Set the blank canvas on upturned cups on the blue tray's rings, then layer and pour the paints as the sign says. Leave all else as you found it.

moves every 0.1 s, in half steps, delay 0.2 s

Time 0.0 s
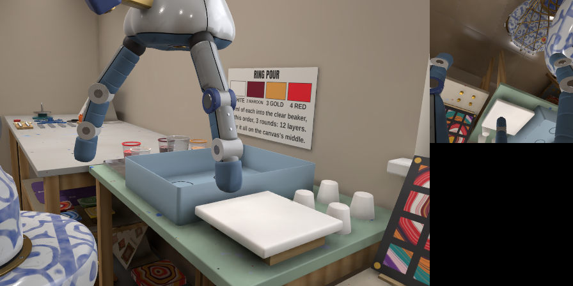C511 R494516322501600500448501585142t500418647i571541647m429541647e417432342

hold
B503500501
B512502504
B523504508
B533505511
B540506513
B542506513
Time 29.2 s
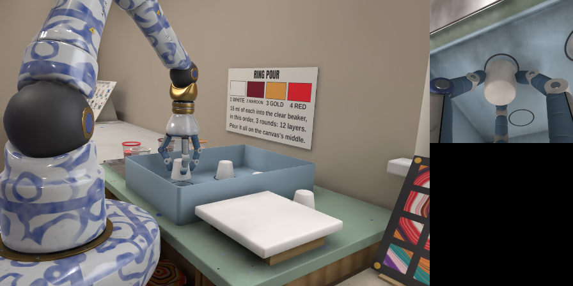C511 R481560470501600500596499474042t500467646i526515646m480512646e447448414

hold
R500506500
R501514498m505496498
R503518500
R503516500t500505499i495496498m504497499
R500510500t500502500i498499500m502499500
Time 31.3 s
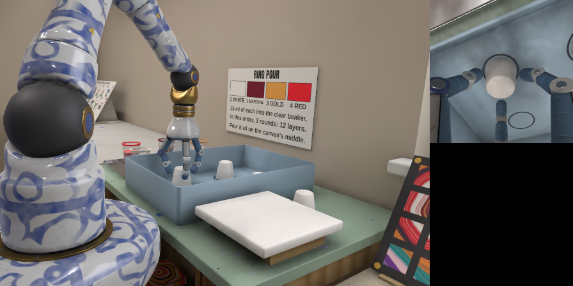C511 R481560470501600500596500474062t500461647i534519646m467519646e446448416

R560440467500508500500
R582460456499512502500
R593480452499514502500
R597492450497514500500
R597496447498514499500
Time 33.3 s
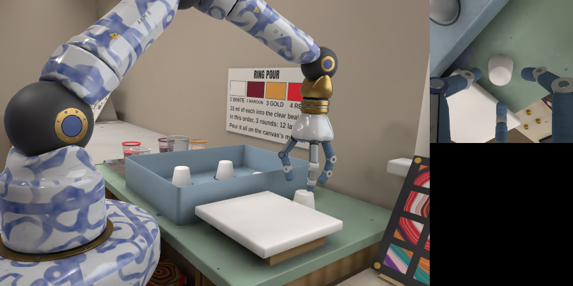C511 R555554429500600500580500440065t500459647i535520646m465520646e483457411

hold
R496510499500502500500
R495522496
R495540496
R497552497t500503500i498499500m502498500
R498548499t500502500
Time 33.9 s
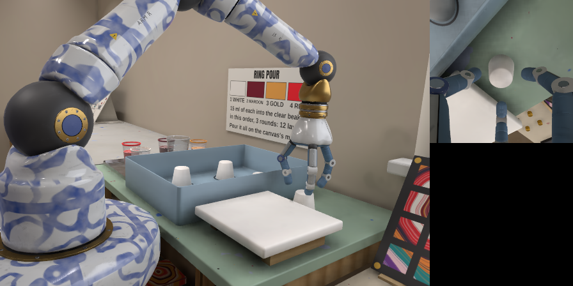C511 R554556429500600500579500439065t500459647i535520646m465521646e483457412

R500532500t500505499i493496499m507496499
R500516500t500503500i497498500m503499500
Rt500504499i496498499m504498499
Rt500501501i500500501m499500501
Rt500502500i497498500m503498500
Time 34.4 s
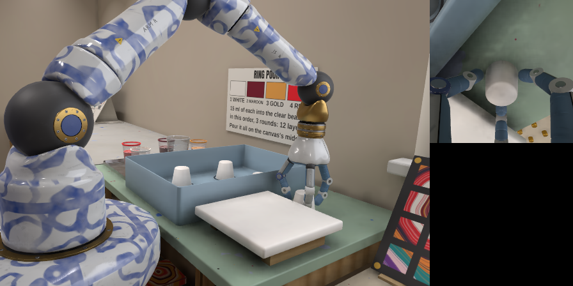C511 R554566429500600499579500439055t500463646i531518646m470518646e486461414

Ri499499501m501500501
Rt500505500i496498500m504498500
Ri496498500m504498500
Rt500504500i496497500m504497500
Rt500500501i500499500m504497500
Rt500499500i501500500m504497500
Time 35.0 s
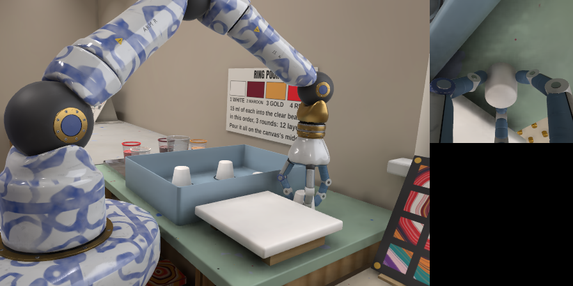C511 R554566429500600500579500439046t500469647i527516647m474515647e486461413

Rt500504499i496497499m503498499
Rt500508497i490495497m506497497
Rm507496497
Rt500507498i491495497
Ri492494497
hold
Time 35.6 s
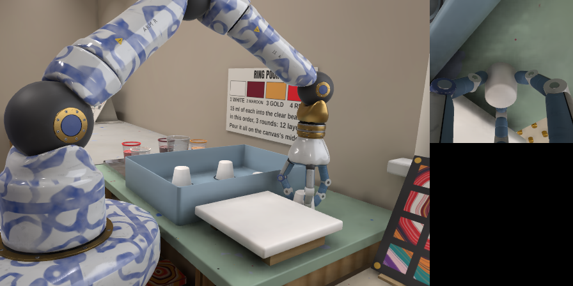C511 R554566429500600500579500439043t500470646i526515647m476514646e486461413

hold
R500488500
R500472500
R496448499500502500500
R489430501500506500500
R473418504500512500500
R454418509500518500500
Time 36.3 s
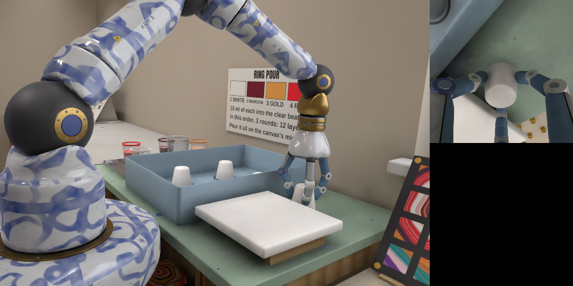C511 R554560429500600500579500439042t500470646i526515647m476514646e484458412

R433434513500528500500
R418454516499534502500
R408472518499536502500
R408484518499538502500
R408488518499538502500
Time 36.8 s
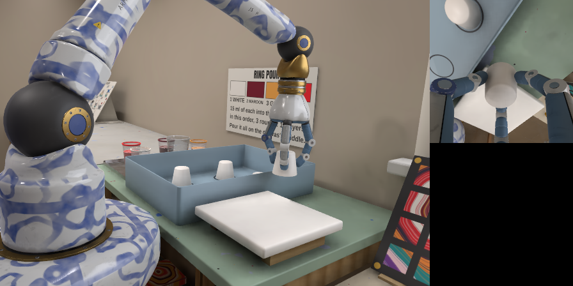C511 R540542432501600501565500424042t500470646i526515647m476514646e469447407

R409490517499538502500
R408500518499538502500
R411514518499536502500
R425540516499532502500e466498501
R442562512499524502500e478508524
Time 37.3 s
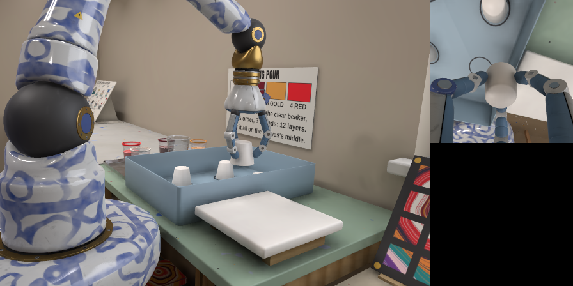C511 R516540436501600501536500407042t500470646i526515647m476514646e454439399

R465574508500516500500e493516538
R483572505502508501500
R494556501
R497536500
R498516499
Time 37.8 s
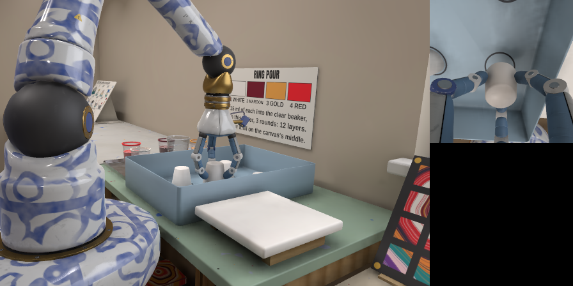C511 R503555439500600500517500401042t500470646i526515647m476514646e449441404

hold
hold
hold
hold
R502510501
R500518503
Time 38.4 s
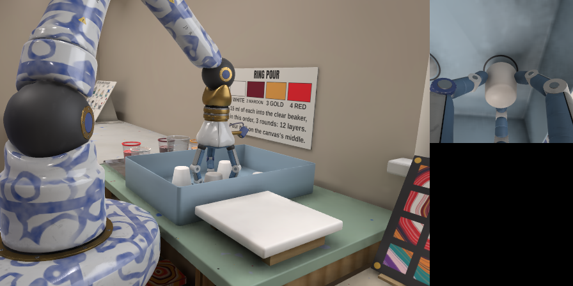C511 R502560439500600501517501402042t500470646i526515647m476514646e450443407

R500522503
R499522502t500505499i494495498m505497498
R500514500t500502499i498498499m502499499
R500506500t500499500i501500500m499500500
Rt500499500i501501500m499501500
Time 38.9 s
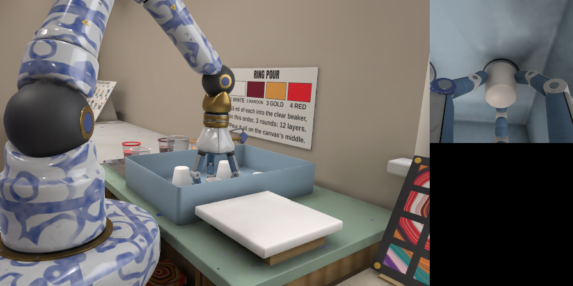C511 R502564440500600501517501402042t500470646i526515647m476514646e452445410

Rt500498500i501501500m498501500
Rt500498500i502501500m498501500
Rt500495500i505503500m494504500
Rt500495500i505503500m494504500
Ri504502500m495503500
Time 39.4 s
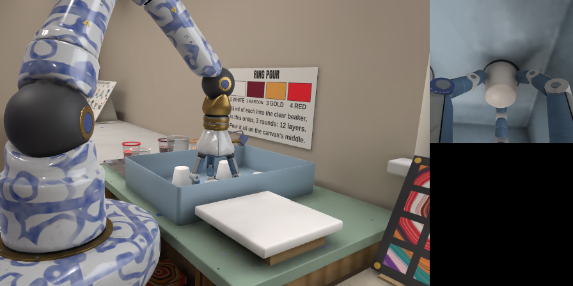C511 R502565440500600501517501402047t500467647i528516647m474515646e452445411

hold
hold
Rm499500500
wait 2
R500488500
R500474500t500503500i497498500m502499500
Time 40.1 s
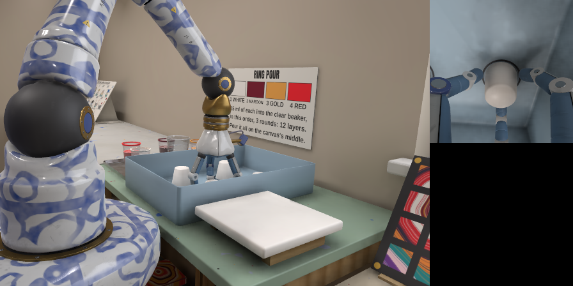C511 R502565440500600501517501402059t500462647i533519647m467519646e452445411

R498456499500504500500t500505500i495497500m504498500
R500442500500510500500t500505500
R500438500500520500500t500504500i496498500m504498500
R500440500498530499500t500503499i496498499m503498499
R500444500497536500500t500506498i492495497m508495498
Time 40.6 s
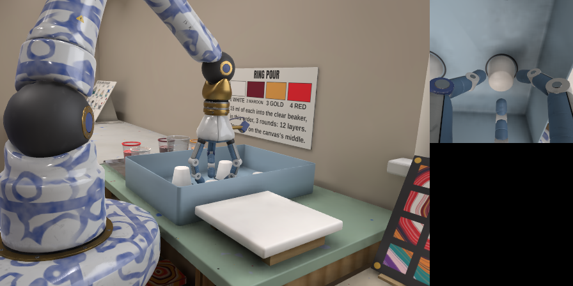C511 R502555440500600501512501401050t500467647i528516647m471517646e449442405

R500444500499536502500t500501500i499499500m501500500
R501450498499532502500t500503500i497498499m503498499
R501456498498528499500t500498501i504502501m497501501
R500468500498520499500i503502501m498501501
R499480502500512500500
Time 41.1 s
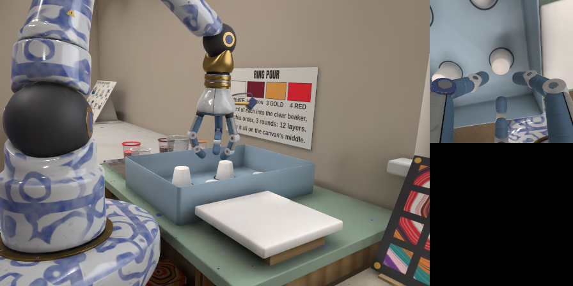C511 R502541440500600501482501402040t500471646i523513646m475514645e446438397

R500492500500506500500
hold
hold
hold
B499501500
B498503498
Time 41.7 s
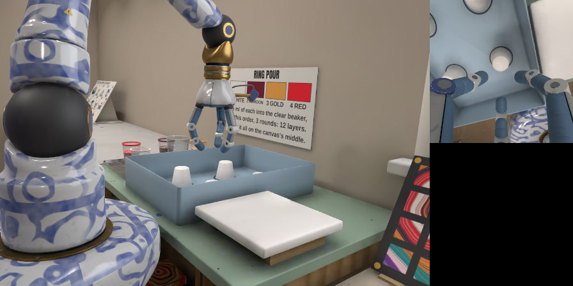C511 R502537440501600501474501403045t500469646i526515647m473515646e445437394

B496506497
B494510495
B491514493
B489518491
B487521490
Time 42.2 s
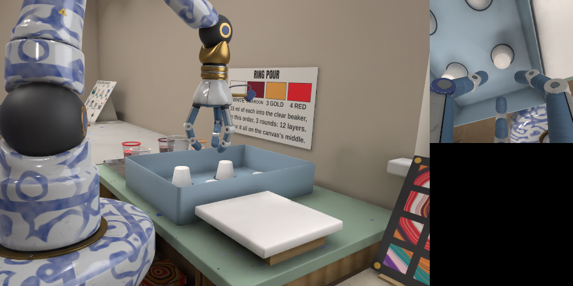C511 R500537440501600501473501404045t500469646i526515647m473515646e443437395

B485523489
B483526487
B481529485
B480532484
B479534484
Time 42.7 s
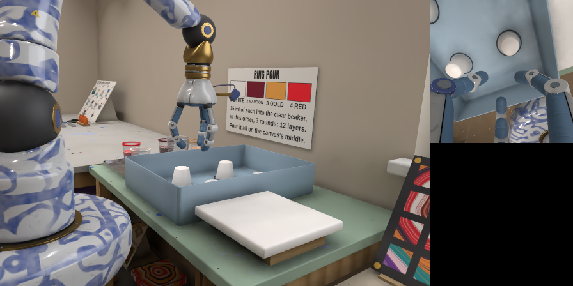C511 R490537443501600501469501405045t500469646i526515647m473515646e432437400

B477536483
B476538481
B476539480
B475540480
B474541480
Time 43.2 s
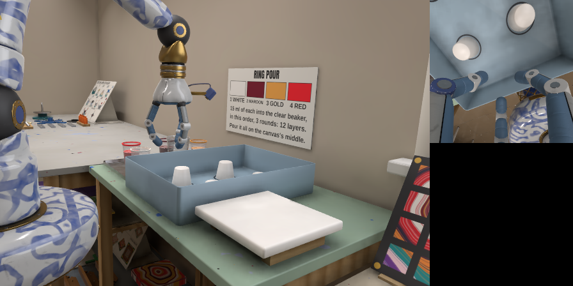C511 R475537448501600501463501407045t500469646i526515647m473515646e415437409

B474542480
B474542480
B474541480
B474540480
B475540480
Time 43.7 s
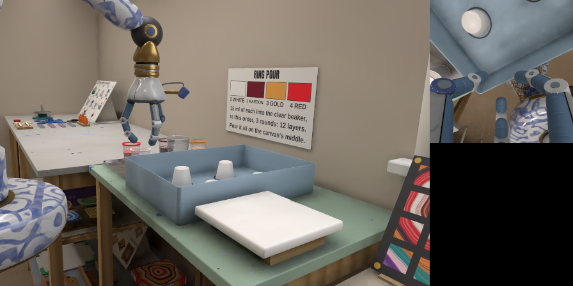C511 R458537455501600500456501410045t500469646i526515647m473515646e395437420

B476539481
B477538481
B478536482
B479534483
B480531485
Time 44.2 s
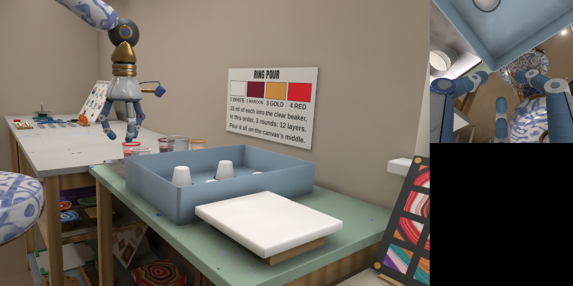C511 R443537463501600500450501413045t500469646i526515647m473515646e378437432

B481529486
B483526487
B485523489
B487520490
B489517492
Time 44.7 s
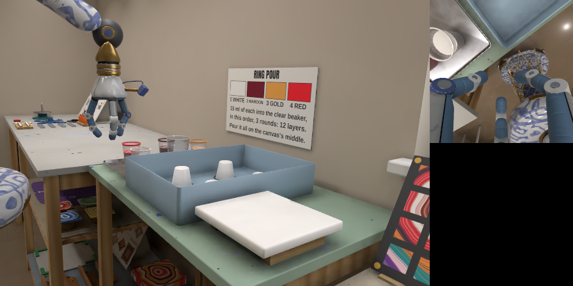C511 R432537469501600500445501416045t500469646i526515647m473515646e364437443

B492513493
B494510495
B496506497
hold
hold
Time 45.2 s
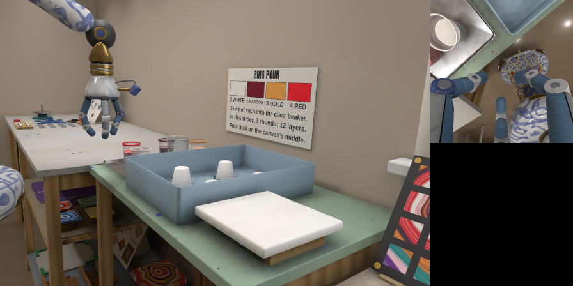C511 R427537472501600500443501418045t500469646i526515647m473515646e358437449

hold
hold
R506502489503500497500
R515504476505502494500
R528508453512504489500
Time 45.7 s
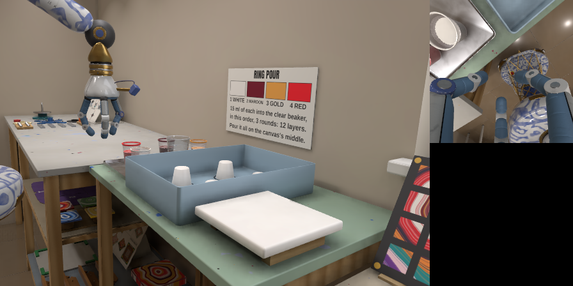C511 R426537472501600500443501418045t500469646i526515647m473515646e357437449

R540512435518506484500
R550516419522508479500
R553518412525508476500
R556518409526508475500
R559518409524508473500
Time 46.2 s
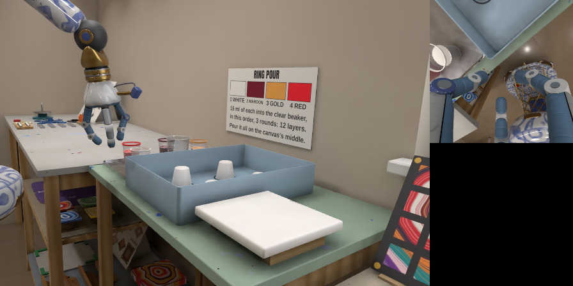C511 R436540457514598514441520422045t500469646i526515647m473515646e359435440

R559518409524510473500
R559518409523510475500
R560518407524508473500
R560518407524508473500
R561518405524508473500
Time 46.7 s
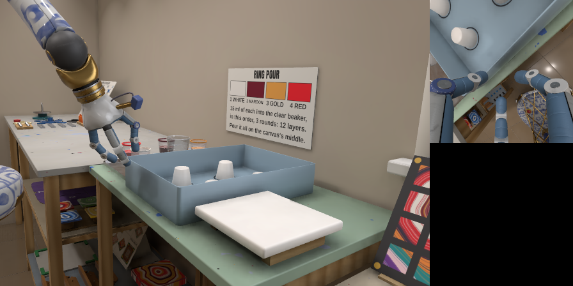C511 R451545434536587532442549434045t500469646i526515647m473515646e369436434

R561518405523508472500
R558518406524508473500e604558458
R556518406524510473500e598566446
R556520409524510473500e588572432
R556520409524508473500e575578420
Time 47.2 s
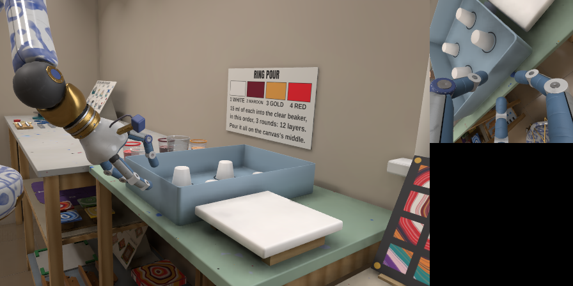C511 R467550409557568546452573451045t500469646i526515647m473515646e394447427

R556520409526508475500e565582414
R557520410526508475500
R559524414526508475500
R559528424523508475500
R555534452517506483500
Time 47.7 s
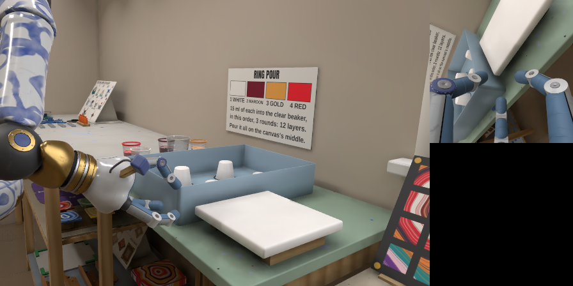C511 R483554385573543553467590473045t500469646i526515647m473515646e413467406

R549538483512504489500
R539534503
R524526512
R511512512500502500500
hold
